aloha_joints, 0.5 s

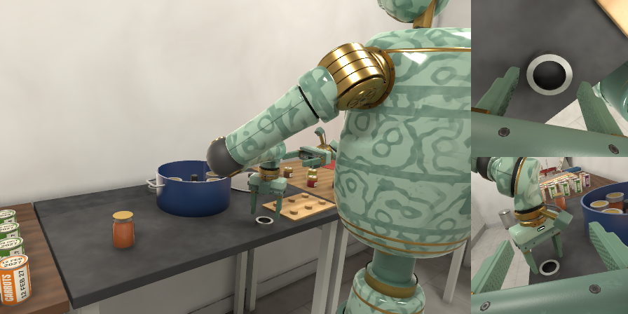R joints 20 31 -34 96 135 -64 113, 406 -39 193, 6 100 -7, 100 -6 0, 90. L joints 49 29 -78 101 84 -105 43, 375 111 41, 0 0 -100, -86 -51 0, 70. Torso joints 438. Base. Camera -363 817 479, 77 -59 -25, -60 -80 6
[0.856, 0.510, -1.354, 1.767, 1.464, -1.837, 0.750, 0.64, 0.342, 0.538, -0.600, 1.675, 2.357, -1.116, 1.977, 0.82, 0.438, 0.000, 0.000, 0.000]

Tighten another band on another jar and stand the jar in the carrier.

[0.811, 0.489, -1.359, 1.695, 1.387, -1.765, 0.682, 0.64, 0.342, 0.538, -0.600, 1.675, 2.357, -1.116, 1.978, 0.82, 0.438, 0.000, 0.000, 0.000]
